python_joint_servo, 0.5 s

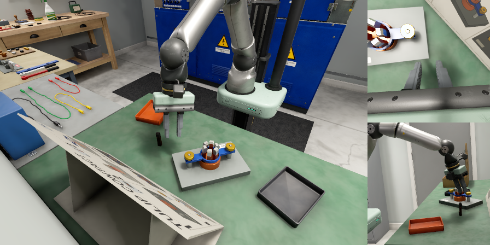R joints 5 30 8 86 4 48 128, 664 37 104, 27 13 -95, 76 -63 13, 26. Torso joints 441. Camera 993 332 486, -63 -48 -62, -59 80 -2
arm.servo_j([0.083, 0.529, 0.139, 1.502, 0.069, 0.834, 2.236])
arm.gripper.move(0.026)
torso.move(0.441)

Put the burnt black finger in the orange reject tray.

arm.servo_j([0.419, 0.423, 0.303, 1.827, 0.476, 0.423, 2.175])
arm.gripper.move(0.023)
